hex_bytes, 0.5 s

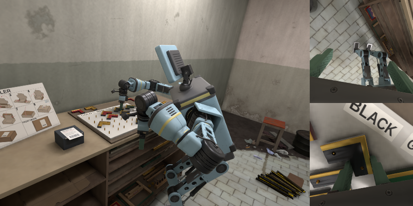R -220 585 1408, -7 100 0, -7 -1 100, 36. L -11 444 747, -1 97 26, -1 -26 97, 110. Base. Camera 1486, 4 34 94, 99 -11 0

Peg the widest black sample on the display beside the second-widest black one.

8017FF7E18067F57FF8A4800800800800800800000800800800
